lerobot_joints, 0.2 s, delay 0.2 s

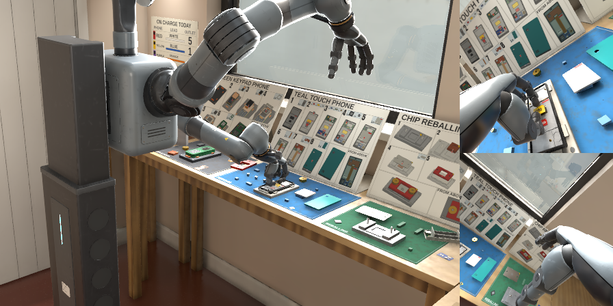R joints 51 132 -31 118 121 -62 18, 466 -421 438, 1 0 -100, 100 0 1, 96, tips 17 -13 122, 29 106 123, 6 107 125, -18 107 121. L joints 58 5 -82 83 17 -90 102, 512 -161 18, 5 1 -100, -98 -16 -5, 2, tips 17 -33 107, 25 -58 110, 6 -44 68, -13 -41 60. Torso joints 643. Base. Camera -716 -1230 667, 65 69 -32, 73 -68 3
{"right_j1.pos": 51.0, "right_j2.pos": 132.5, "right_j3.pos": -31.1, "right_j4.pos": 117.6, "right_j5.pos": 120.9, "right_j6.pos": -61.6, "right_j7.pos": 18.0, "right_grip.pos": 100, "right_thumb_x.pos": 16.9, "right_thumb_y.pos": -12.7, "right_thumb_z.pos": 121.9, "right_index_x.pos": 29.1, "right_index_y.pos": 106.0, "right_index_z.pos": 123.5, "right_middle_x.pos": 5.6, "right_middle_y.pos": 107.0, "right_middle_z.pos": 124.6, "right_ring_x.pos": -18.0, "right_ring_y.pos": 106.8, "right_ring_z.pos": 121.1, "left_j1.pos": 57.7, "left_j2.pos": 5.2, "left_j3.pos": -81.9, "left_j4.pos": 83.3, "left_j5.pos": 17.0, "left_j6.pos": -90.2, "left_j7.pos": 102.2, "left_grip.pos": 2, "left_thumb_x.pos": 17.2, "left_thumb_y.pos": -32.6, "left_thumb_z.pos": 107.4, "left_index_x.pos": 24.9, "left_index_y.pos": -57.7, "left_index_z.pos": 109.5, "left_middle_x.pos": 5.6, "left_middle_y.pos": -43.9, "left_middle_z.pos": 67.8, "left_ring_x.pos": -13.3, "left_ring_y.pos": -41.2, "left_ring_z.pos": 59.9, "t1.pos": 643.2, "forward.pos": 0.0, "left.pos": 0.0, "turn_left.pos": 0.0}

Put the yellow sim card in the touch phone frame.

{"right_j1.pos": 51.0, "right_j2.pos": 132.5, "right_j3.pos": -31.1, "right_j4.pos": 117.6, "right_j5.pos": 120.9, "right_j6.pos": -61.6, "right_j7.pos": 18.0, "right_grip.pos": 100, "right_thumb_x.pos": 16.8, "right_thumb_y.pos": -12.7, "right_thumb_z.pos": 121.9, "right_index_x.pos": 29.1, "right_index_y.pos": 105.9, "right_index_z.pos": 123.5, "right_middle_x.pos": 5.6, "right_middle_y.pos": 107.0, "right_middle_z.pos": 124.6, "right_ring_x.pos": -18.0, "right_ring_y.pos": 106.8, "right_ring_z.pos": 121.1, "left_j1.pos": 57.4, "left_j2.pos": 5.3, "left_j3.pos": -82.1, "left_j4.pos": 82.9, "left_j5.pos": 16.8, "left_j6.pos": -89.5, "left_j7.pos": 102.2, "left_grip.pos": 0, "left_thumb_x.pos": 18.0, "left_thumb_y.pos": -35.5, "left_thumb_z.pos": 105.9, "left_index_x.pos": 24.9, "left_index_y.pos": -54.5, "left_index_z.pos": 108.0, "left_middle_x.pos": 5.6, "left_middle_y.pos": -43.9, "left_middle_z.pos": 69.1, "left_ring_x.pos": -13.3, "left_ring_y.pos": -41.2, "left_ring_z.pos": 60.8, "t1.pos": 643.2, "forward.pos": 0.0, "left.pos": 0.0, "turn_left.pos": 0.0}
